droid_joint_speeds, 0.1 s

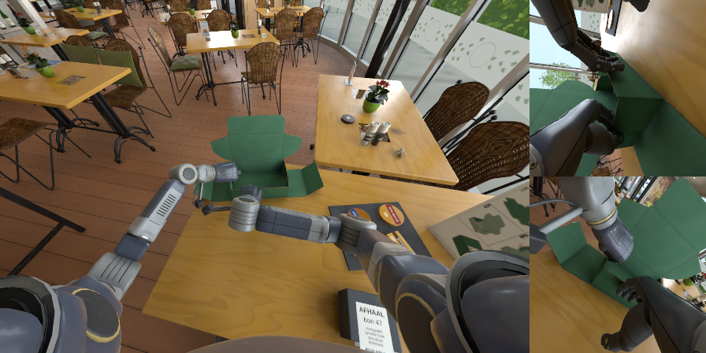R joints 7 40 -80 97 -1 -95 77, 434 47 69, 8 0 -100, 100 -5 8, 74, tips 15 3 124, 21 91 125, 4 94 125, -12 91 122, -27 93 108. L joints 46 39 -68 80 67 -49 -92, 591 115 58, 64 -3 -77, 0 100 -4, 0, tips 14 -44 123, 21 -58 126, 4 -57 128, -10 -37 115, -27 -50 109. Torso joints 580. Base. Head -3 52. Camera 108 -3 654, 62 -3 -78, -5 -100 0

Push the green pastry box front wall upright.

[0.00, 0.00, 0.00, -0.01, 0.00, 0.01, 0.01, 0.22, 0.000, 0.000, 0.000, 0.000, 0.000, 0.000, 0.000, 0.000, 0.000, 0.000, 0.000, 0.000, 0.000, 0.000, 0.000, 0.00, -0.01, 0.00, -0.01, 0.01, 0.00, -0.01, 1.00, 0.000, 0.000, 0.000, 0.000, 0.000, 0.000, 0.000, 0.000, 0.000, 0.000, 0.000, 0.000, 0.000, 0.000, 0.000, 0.003, 0.000, 0.000, 0.00, 0.00, 0.00]
